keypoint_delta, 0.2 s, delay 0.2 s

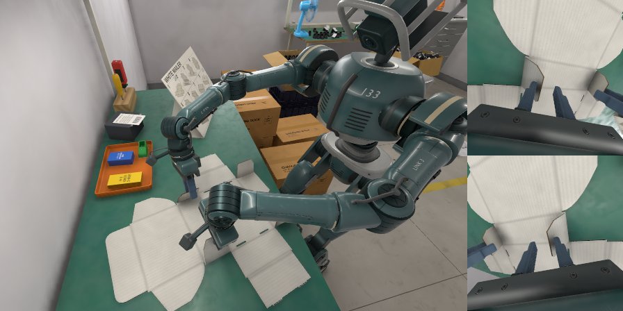R -114 556 458, 15 96 -26, -49 30 82, 34. L -35 557 320, -14 96 26, -48 -29 83, 34. Base. Camera 632, 2 66 75, 100 -3 0

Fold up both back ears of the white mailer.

R502546493513484480520494468 L494545507491485519484494530 B500500500
